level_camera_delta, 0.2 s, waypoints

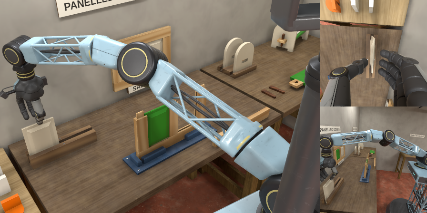R -481 744 1053, -4 100 6, -61 -7 79, 30, tips 0 -27 175, 30 26 178, 0 26 178, -30 26 178. Base. Camera 1814, -1 56 83, 100 1 0

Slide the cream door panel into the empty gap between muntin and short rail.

R497500498500500500500t500500500i500500500m500500500r500500500 B500500500
